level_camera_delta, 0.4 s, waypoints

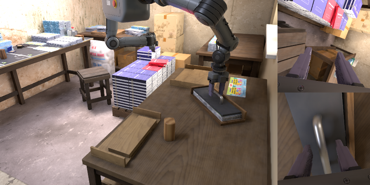R 407 528 1085, 0 100 0, 97 0 23, 50. L 124 482 1925, 18 61 77, 15 -79 59, 50. Base. Camera 619, -1 43 90, 100 3 0

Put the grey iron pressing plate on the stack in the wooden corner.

R500427500500500500500 L500500500 B500500500
